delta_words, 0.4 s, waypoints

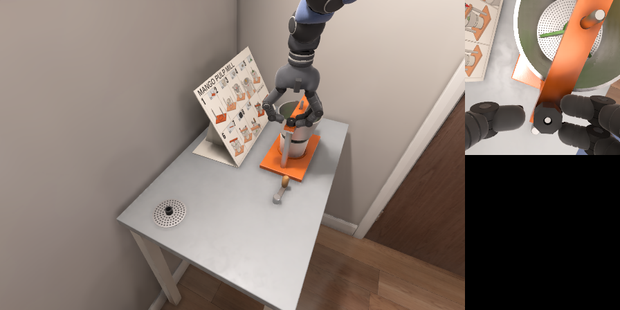R 164 418 595, 0 100 0, 98 0 -18, 32, tips 0 -28 159, 15 26 160, -15 27 160. Base. Camera 618, -1 68 74, 100 1 0

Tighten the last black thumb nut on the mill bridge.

R right 1 near 2 ccw 45 close 1t500500500i500500500m500500500 B500500500
